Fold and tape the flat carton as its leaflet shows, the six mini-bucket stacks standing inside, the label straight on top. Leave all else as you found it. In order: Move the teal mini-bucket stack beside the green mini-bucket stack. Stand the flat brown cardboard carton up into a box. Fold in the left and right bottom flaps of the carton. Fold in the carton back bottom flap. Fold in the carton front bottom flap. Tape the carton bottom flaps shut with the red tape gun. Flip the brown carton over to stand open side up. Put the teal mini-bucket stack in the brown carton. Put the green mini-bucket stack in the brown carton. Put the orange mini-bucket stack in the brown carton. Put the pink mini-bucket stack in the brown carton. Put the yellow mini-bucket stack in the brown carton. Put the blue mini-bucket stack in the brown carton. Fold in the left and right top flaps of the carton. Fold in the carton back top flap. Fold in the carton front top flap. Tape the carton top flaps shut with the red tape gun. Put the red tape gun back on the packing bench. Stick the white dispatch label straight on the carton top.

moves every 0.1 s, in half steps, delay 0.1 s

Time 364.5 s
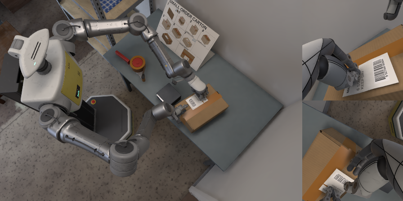C571 R526797333575542550465591476024t515531634i525571635m506571636r489571631e458698258 L552812355524595478430532563000t519448631i526441637m506453631r489444632e463748442

R477472468 L493510498t501496498i498510496m500496502
R491486487 L487494494t503484493i496518493m500500501
R497496499500500500500 L468484483t505477488i495522490m500502499
L437482464e494508513
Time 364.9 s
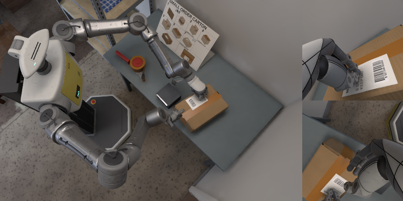C571 R520790325575542550465591477024t515531634i525571635m506571636r489571631e452692251 L551812355523595479429531564000t519449630i526442636m506452631r489444632e463747443

L426492458t504479489
L445508470i498523489
L473520485t505478489i499524489
L490522495t502478489
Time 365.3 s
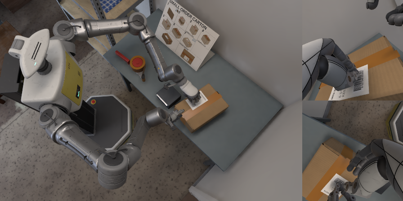C571 R520790325575542550465591477024t515531634i525571635m506571636r489571631e451692251 L539810347523595479429531564000t519447630i522440637m506453631r489444632e461751446

L496518500t504482490i496521491m500501500
Lt502490495i496515494m500498502
L499506503t500499498i499511496m500496503
L501486502t499507501i504507498m500494504
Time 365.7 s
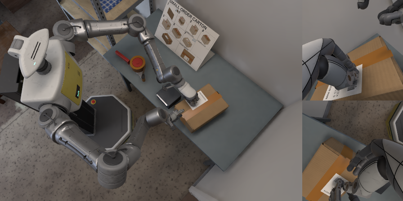C571 R520790325575542550465591477024t515531634i525571635m506571636r489571631e452692251 L538812346524595479430532564000t519447630i521439637m506453630r489444632e460754445

L501456508t498510502i500503500m500492505r500498500
L502422521t497519503i501491502m500487504r500491501
L501404536t495530503i502478502m500471504r500479501
L503404548t495530501i500476501m500468502r500475500e501408536
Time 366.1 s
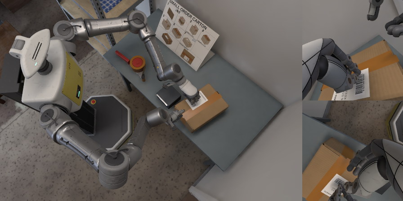C571 R521791325575542550465591477024t515531634i525571635m506571636r489571631e452692251 L539804348523595479429531564000t518455631i526441637m506447635r489442632e462747448

L506416549i499481500m500478500r500483499e496410534
L505436541t499509500i498488499r500490499
L501460525t500502501i499497498
L501482513i499500498
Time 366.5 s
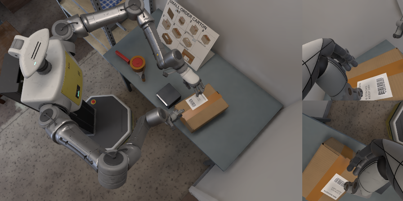C571 R520790325575542550465591477024t515531634i525571635m506571636r489571631e452692251 L540786357523595479430531564052t513484633i526415638m506417636r489418632e461730456

L499494503
Lt500499500
Lt500499500
R497494493t499497500i500503500m500503500r500503500 L494490500t500502500i500498499m500497499r500496500
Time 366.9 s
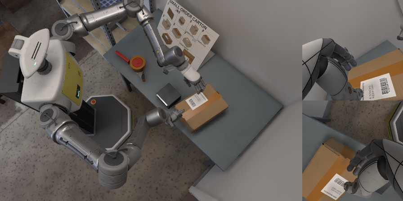C571 R521790325575542550465591477024t515531634i525571635m506571636r489571631e452692251 L540784359523595479429531564052t513484634i525415636m506417636r489416632e460727457

R500488477t499493500i500506500m500506500r500507500e488504481 L489472498t499505500i500494499m501493499r500493500
R501478457t498490500i500510500m500509500r500510500e474500465 L485458495t499508501i500491500m501490500r500490500
R501470435t498489500i500511500m500511500r500511500e460496453 L484456491t498510500i500489500m500489500r500489500
R500464423t498489500i500511500m500511500r500511500e453494450 L484456491t498511500i500489500m500489500r500489500
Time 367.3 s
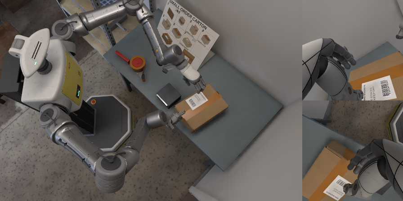C571 R521788320575542550465591477035t514525634i525576635m506576636r489577632e448692246 L539779358523595479429531564062t512488634i525410635m507410635r489410632e460724458

R501460420t498489500i500511500m500511500r500511500e452494452 L484454493t498511500i499490500m500489500r500490500
R502464428t498490500i500510500m500510500r500510500 L485454495m500493500
R503472445 L485456495
R502482467 L486464497
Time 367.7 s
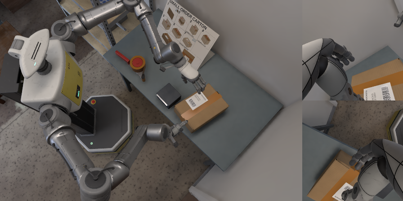C571 R522780303575542551465591477062t512512634i525590635m506590636r489591632e437690235 L536770356523595479429531564088t510501634i525397636m507397635r489397632e459716458

R501490487
R499496498 L496494501
hold
hold
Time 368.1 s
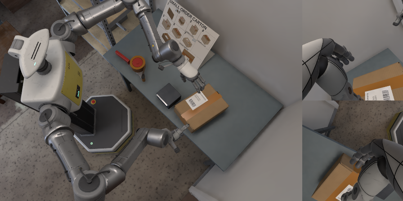C571 R523778299575542551465591477069t512508634i525593635m506593636r489594632e434688234 L535765356523595479429531564089t510502634i524396636m506397635r489396632e459713458

hold
hold
R497496503 L497498503
hold
hold
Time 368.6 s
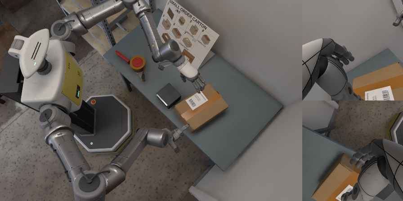C571 R522778299575542550465591477069t512508634i525593635m506593636r489594632e434688234 L535765356523595479429531564089t510502634i524396636m506397635r489396632e459713458

R497498503
hold
hold
hold
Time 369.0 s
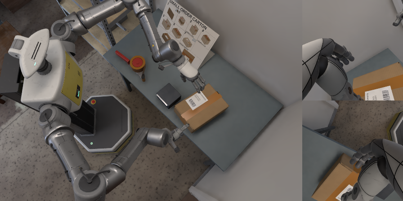C571 R522778299575542550465591477069t512508634i525593635m506593636r489594632e434688234 L535765356523595479429531564089t510502634i524396636m506397635r489396632e459713458

hold
hold
hold
hold
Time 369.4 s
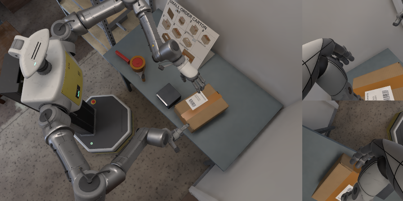C571 R522778299575542550465591477069t512508634i525593635m506593636r489594632e434688234 L535765356523595479429531564089t510502634i524396636m506397635r489396632e459713458

done
